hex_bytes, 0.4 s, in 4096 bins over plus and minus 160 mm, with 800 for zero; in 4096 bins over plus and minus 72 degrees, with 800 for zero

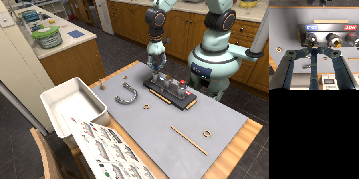R 65 452 687, -1 100 -1, 16 -1 -99, 15, tips 0 -15 146, 13 8 146, -14 7 146. Base. Camera 1472, -8 66 75, 99 12 0

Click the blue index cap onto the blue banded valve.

83877080E8067FF800FF680080080080D7F5801800800800800800800
